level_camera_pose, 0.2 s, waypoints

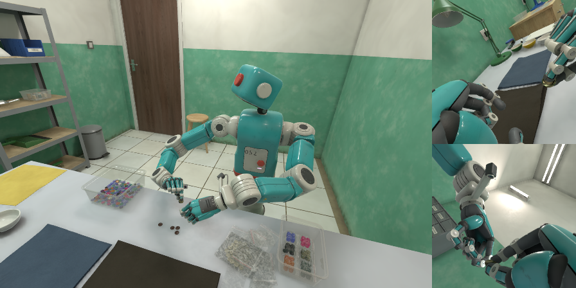R -85 382 426, 35 30 -89, 35 -92 -17, 0, tips 10 27 82, 11 35 83, 4 29 44, -6 27 40, -14 27 35. L -53 392 379, -46 85 26, 83 31 46, 13, tips 11 -15 72, 11 -47 73, 4 -29 49, -6 -27 44, -14 -26 39. Camera 522, 2 44 90, 100 -4 0
R479596357535530411535408483000t500500500i500500500m500500500r500500500l500500500 L487598345454585526583531546013t500500500i500500500m500500500r500500500l500500500

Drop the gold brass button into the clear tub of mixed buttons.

R472596361524534409528408474000t501507497i501493498 L491597344454585526583531546028t499512500i499488500m500500499
